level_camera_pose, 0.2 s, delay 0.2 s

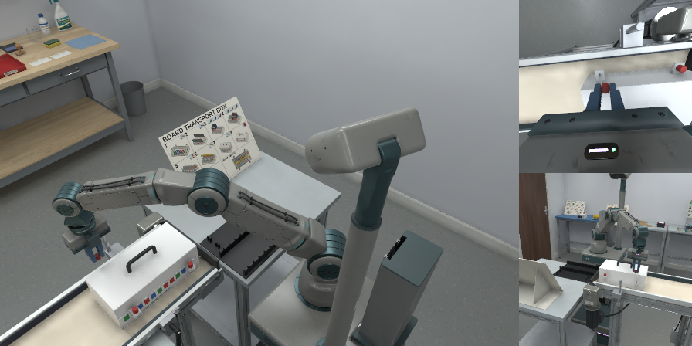R -476 899 693, 1 100 -1, 67 0 74, 15. Base. Camera 1090, 0 65 76, 100 1 0
R381725423501600499567500574015 B500500500

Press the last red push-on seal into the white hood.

R379731420500600500566500575000
